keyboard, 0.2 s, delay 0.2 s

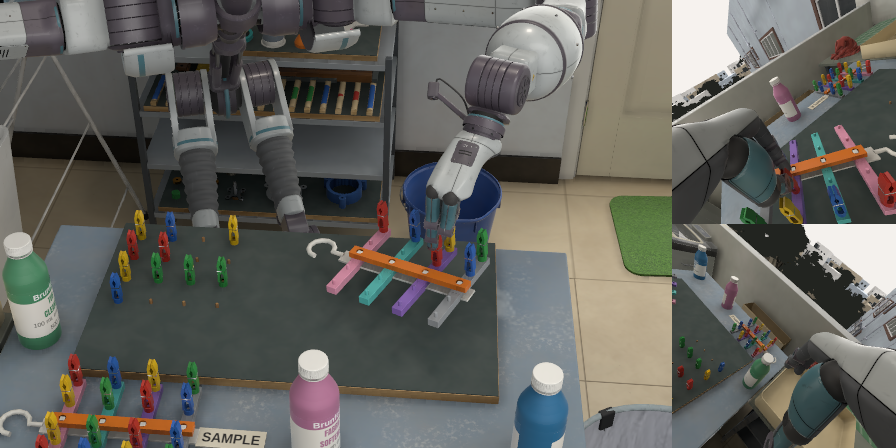R -567 878 1440, 0 100 0, 25 0 -97, 119, tips 21 -14 152, 30 130 154, 6 130 155. L 150 1089 1328, -14 98 -12, 35 16 92, 0, tips 21 -46 152, 25 -71 155, 8 -55 79. Camera 1240, -1 63 78, 100 1 0

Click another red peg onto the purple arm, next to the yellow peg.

L> d17 f31 w29 k1 q4
